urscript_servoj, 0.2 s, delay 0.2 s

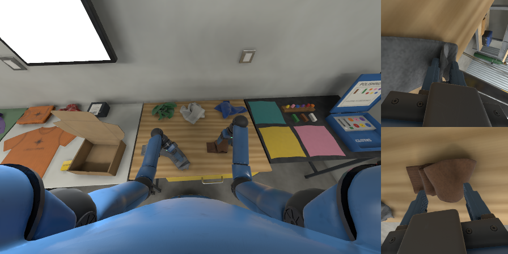R joints 6 11 96 10 -109 -7, 494 -224 880, -1 17 -98, 6 -98 -17, 68. L joints -2 11 74 43 -113 -36, 394 68 833, -47 -61 -64, -49 -42 76, 22. Torso joints 728. Base. Head 0 56. Camera 102 0 1642, 56 0 -83, 0 -100 0
servoj([0.1125, 0.1906, 1.6776, 0.1805, -1.8947, -0.1201]) # right
rq_move(70) # right
servoj([-0.0279, 0.1920, 1.2846, 0.7445, -1.9694, -0.6327]) # left
rq_move(195) # left
set_torso([0.728])
set_base([0.000, 0.000, 0.0000])
set_head([0.0007, 0.9774])

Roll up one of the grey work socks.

servoj([-0.0207, 0.1471, 1.4788, 0.6561, -1.9600, -0.6145]) # left
rq_move(187) # left
set_base([0.000, 0.000, 0.0003])
